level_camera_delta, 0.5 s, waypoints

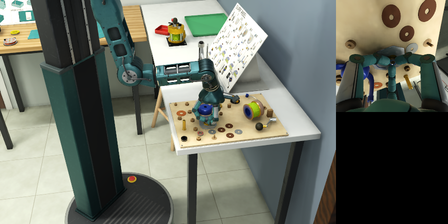R 130 867 1157, -13 98 -16, -66 -20 -73, 15, tips 0 -14 135, 15 8 136, -14 8 137. Base. Camera 883, -2 57 82, 100 3 0

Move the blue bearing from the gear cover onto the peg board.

R499500500511500491503t500498500i501501500m499501500 B500500500
